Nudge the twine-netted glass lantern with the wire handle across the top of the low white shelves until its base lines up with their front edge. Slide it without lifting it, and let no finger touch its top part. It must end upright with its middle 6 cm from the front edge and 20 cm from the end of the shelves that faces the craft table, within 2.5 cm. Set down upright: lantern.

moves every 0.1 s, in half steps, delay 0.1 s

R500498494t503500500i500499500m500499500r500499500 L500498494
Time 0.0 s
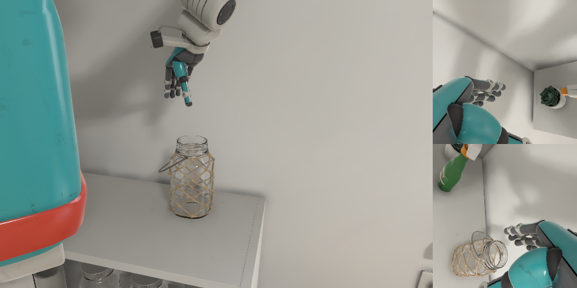C519 R486524375500600500447500585063t510492581i514569582m503570583r492570580l481569568e522445344 L403494385499600500553500415064t510508581i514431582m503430583r492430580l481431568e387472323

Rt515509500i500498500m500489500r500495500l497506496
Rt517518500i500495501l497505497
Rt515518499i500492501l497504497 L499500496
Rt510512498i500492501l497504496
Rt507505498i500493500
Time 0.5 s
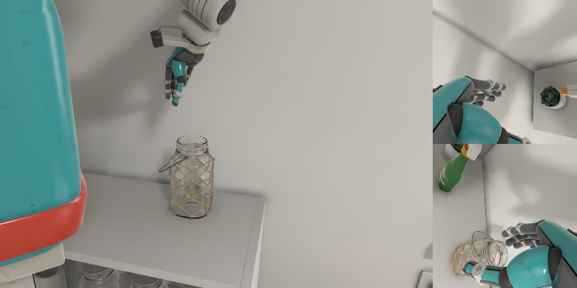C519 R486524375500600500447500585042t528509581i514562583m503559583r492565580l478573565e522445344 L403494385499600500553500415064t510508581i514431582m503430583r492430580l481431568e387472323

Rt506502498i500494500
Rt506501498l499504496
Rt506501498l499504496
Rt506500498l499504496
Rt507501497l499504496
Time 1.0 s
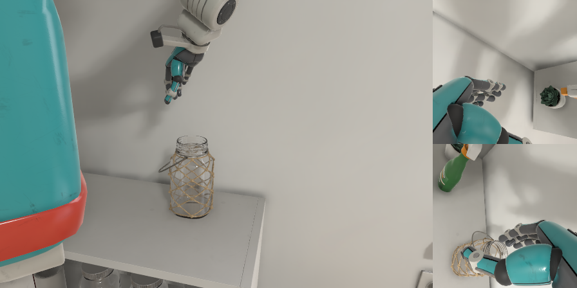C519 R486524375500600500447500585035t538512578i514555583m503559583r492565580l477577562e522445344 L403494385499600499553500415064t510508581i514431582m503430583r492430580l481431568e387472323

Rt508501496l499503496
Rt508501495
Rt508501495
Rt508502494
Rt508502494
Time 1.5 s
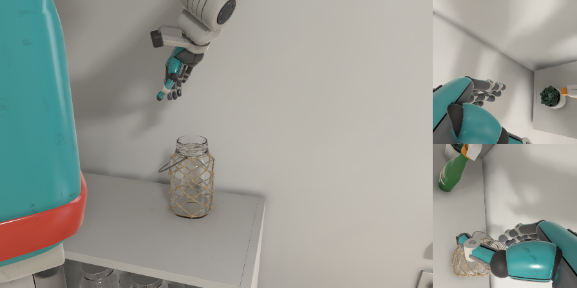C519 R486524375500600500447500585033t550514572i514555583m503559583r492565580l476579559e522445344 L403494385499600499553500415064t510508581i514431582m503430583r492430580l481431568e387472323

R500504497t508503494e506512500 L500504494e504514504
R500518497t508503494e516534493 L500518494e507540507
R499534496t507503493e520556489 L499534496e511564509
R500548494t507503492e521568491 L499548496e511576509
R500554494t506504491e520576495 L497554494e513580507
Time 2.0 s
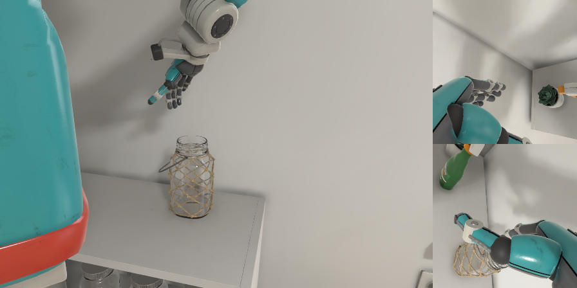C519 R486529375500600500447500585029t562518562i514555583m503559583r492565580l476580558e525452342 L403500385500600499553500415064t510508581i514431582m503430583r492430580l481431568e388480324

R502554496t507505489e517572498 L497554494e513576507
R499546496t507506488e511562497 L499546496e514568506
R499538496t506506488e509554495 L500538494e515560507
R500526494t504505488e504542490 L499528493e517552509
R500512494t503505490e503524492 Le515534507
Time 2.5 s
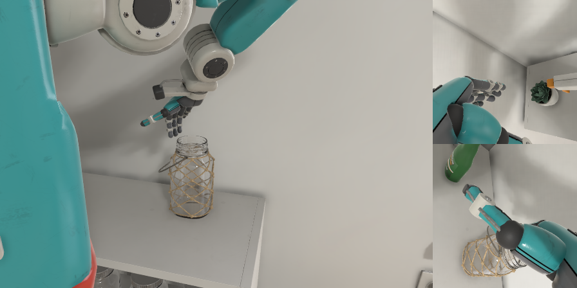C519 R486542375500600500447500585021t572526545i514555583m503559583r492565580l476580557e529469340 L403512384500600499553500415064t510508581i514431582m503430583r492430580l481431568e391499325

Rt502504492 L499502496
hold
hold
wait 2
R500500497 L500504494
Re496502501 L500508494e504508502
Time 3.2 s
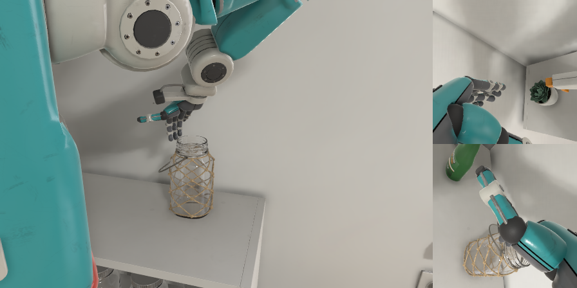C519 R486543375500600500447500585016t575531535i514555583m503559583r492565580l476580557e529472339 L403513385500600499553500415064t510508581i514431582m503430583r492430580l481431568e392503326

R500500497 L499508496
hold
hold
hold
R518496496497508511500
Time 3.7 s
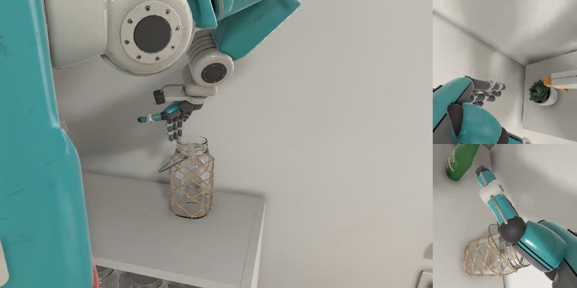C519 R486543375500600500447500585016t575531535i514555583m503559583r492565580l476580557e529472338 L403514385500600499553500415064t510508581i514431582m503430583r492430580l481431568e393505326

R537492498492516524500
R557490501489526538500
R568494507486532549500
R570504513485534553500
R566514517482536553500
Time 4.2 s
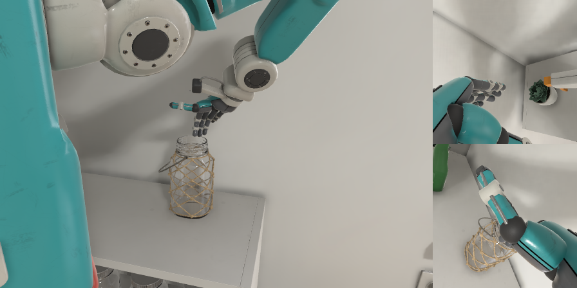C519 R498541377469595494466495594016t575531535i514555583m503559583r492565580l476580557e532471330 L403514384500600500553500415064t510508581i514431582m503430583r492430580l481431568e393505326

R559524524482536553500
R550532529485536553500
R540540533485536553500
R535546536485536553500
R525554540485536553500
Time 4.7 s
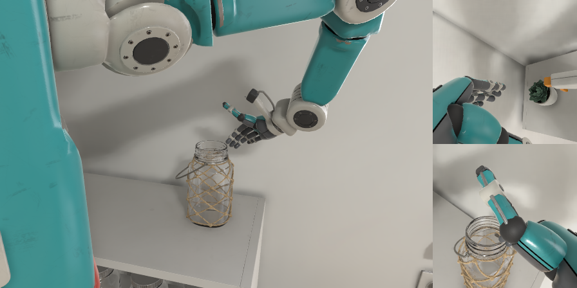C519 R511549385426568498500502600016t575531535i514555583m503559583r492565580l476580557e535482334 L403514385500600499553500415064t510508581i514431582m503430583r492430580l481431568e393505326

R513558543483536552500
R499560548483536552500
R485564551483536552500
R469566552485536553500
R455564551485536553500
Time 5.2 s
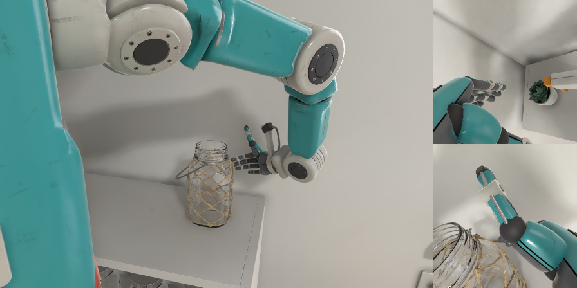C519 R511564399405527519525524594016t575531535i514555583m503559583r492565580l476580557e528504350 L403514385499600500553500415064t510508581i514431582m503430583r492430580l481431568e392505326

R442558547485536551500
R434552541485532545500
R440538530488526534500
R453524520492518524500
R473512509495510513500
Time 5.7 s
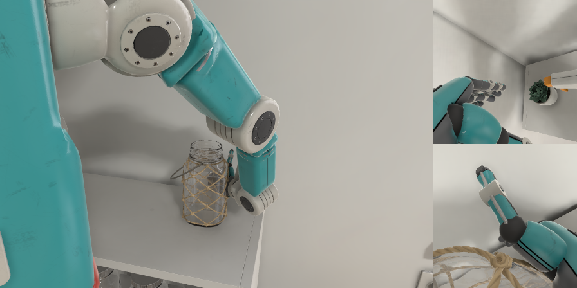C519 R497576411410494542535546581016t575531535i514555583m503559583r492565580l476580557e511527354 L403514385500600500553500415064t510508581i514431582m503430583r492430580l481431568e392505326

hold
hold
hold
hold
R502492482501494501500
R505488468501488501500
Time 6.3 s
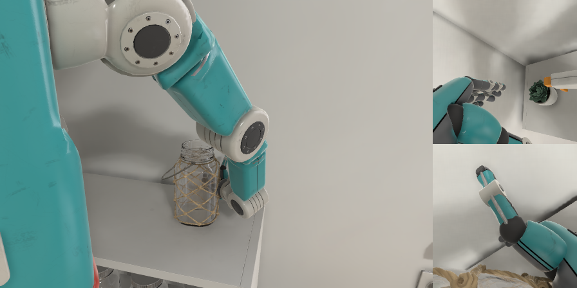C519 R495578412411491545535549580016t575531535i514555583m503559583r492565580l476580557e508530354 L403514385499600499553500415064t510508581i514431582m503430583r492430580l481431568e392505326

R507492463500482500500
R505498468500480500500
R502500479
R499498490500496500500
hold
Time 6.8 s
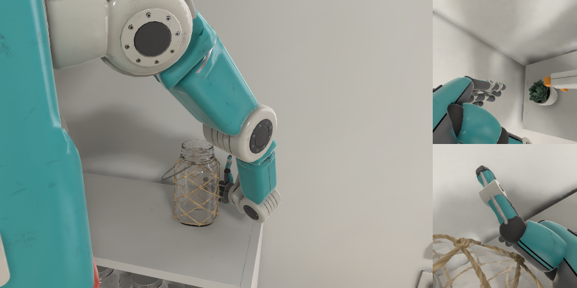C519 R497577406406490533524549584016t575531535i514555583m503559583r492565580l476580557e510530353 L403514385499600499553500415064t510508581i514431582m503430583r492430580l481431568e392505326

hold
hold
hold
R496498484
R491498473501498499500
R485496467
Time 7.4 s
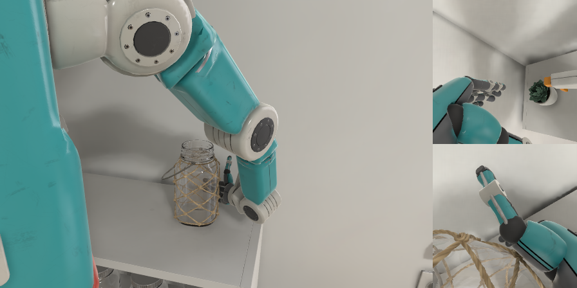C519 R496577404406491533524549584016t575531535i514555583m503559583r492565580l476580557e511529353 L403514385500600499553500415064t510508581i514431582m503430583r492430580l481431568e392505326

R480496464
R474498458l499500499
R467498454l497501498
R462498448m500498500l495503496
R457498444
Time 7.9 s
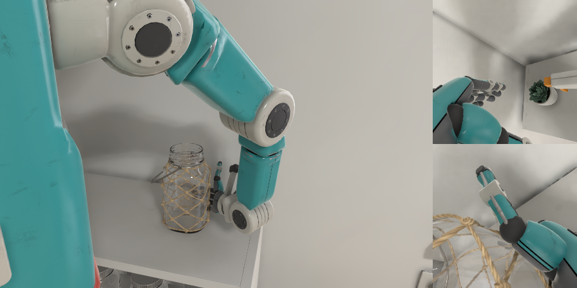C519 R490577395406491532524548584016t575531535i514555583m503560583r492565580l474580558e516524353 L403514385499600499553500415064t510508581i514431582m503430583r492430580l481431568e392505326

R456498442500500500500m499497499l497503496
R457498444l500502497e500500503
R460498444l503501498e496504504
R462498448m500498500l505499502
R468498458m500499501l507496506
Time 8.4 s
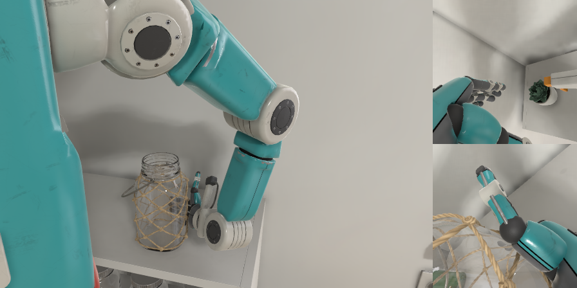C519 R479577381406491533525548584016t575531535i514555583m502558582r492565580l473583553e517523353 L403514385500600499553500415064t510508581i514431582m503430583r492430580l481431568e392505326

R478498468m501500502l507493508
R489498483m501502502l504491509
Rm501502501l500492507
Rm500501499l495495504
Rl493501499
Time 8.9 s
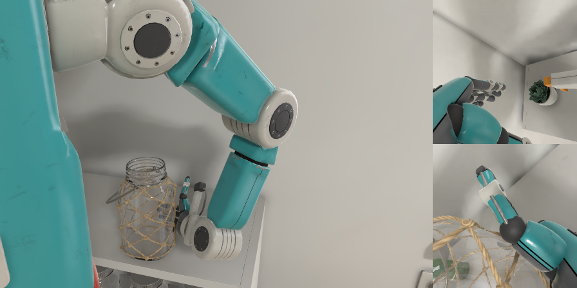C519 R475577377406491532524548584016t575531535i514555583m503559584r492565580l479574563e517524352 L403514385500600499553500415064t510508581i514431582m503430583r492430580l481431568e393505326

Rl491505494
Rl491505494
R499498496m500499500l497506493
R499498493l504503498
Rl509501500
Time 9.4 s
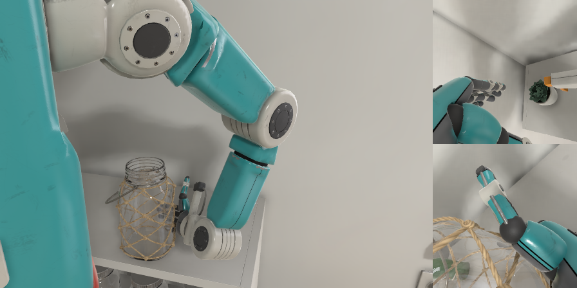C519 R475577376406491532524548584016t575531535i514555583m503559583r492565580l469580556e517524352 L403514385500600499553500415064t510508581i514431582m503430583r492430580l481431568e392505326

Rl508501500
Rl503499501
hold
Rl499499501
R508496506
R528492523
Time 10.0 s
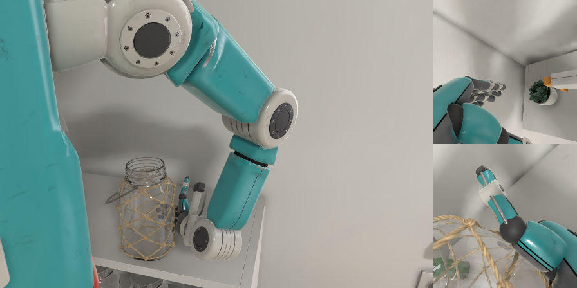C519 R475577376406491532524548584016t575531535i514555583m503559583r492565580l476580558e517524352 L403514385500600499553500415064t510508581i514431582m503430583r492430580l481431568e393505326

R553480535
R574466534
R577456526
R569456514
R548468504
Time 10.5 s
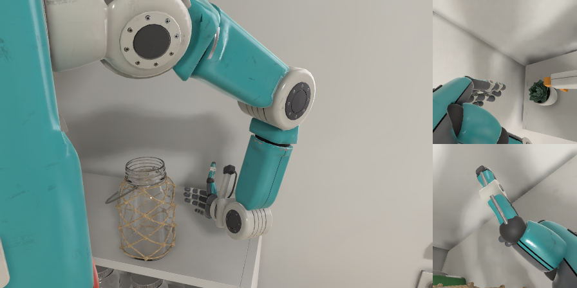C519 R489571384406491532524548584016t575531535i514555583m503559583r492565580l476580558e523516352 L403514385499600499553500415064t510508581i514431582m503430583r492430580l481431568e393505326

R521484499
hold
hold
hold
hold
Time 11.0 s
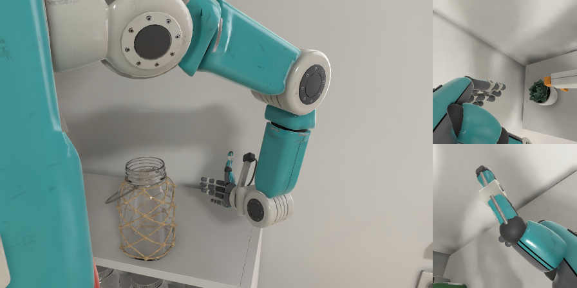C519 R496567385406491532524548584016t575531535i514555583m503559583r492565580l476580558e525512351 L403514385500600499553500415064t510508581i514431582m503430583r492430580l481431568e392505326

hold
hold
hold
hold
hold
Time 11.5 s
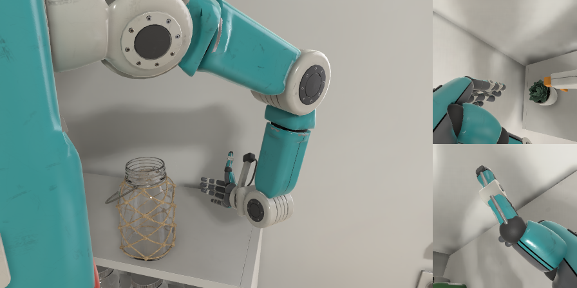C519 R496567385406491532524548584016t575531535i514555583m503559583r492565580l476580558e525512351 L403514385499600500553500415064t510508581i514431582m503430583r492430580l481431568e392505326

hold
hold
hold
hold
hold
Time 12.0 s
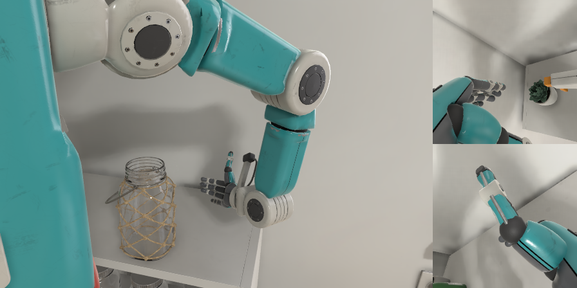C519 R496567385406491532524548584016t575531535i514555583m503559583r492565580l476580558e525512351 L403514385500600499553500415064t510508581i514431582m503430583r492430580l481431568e392505326

done
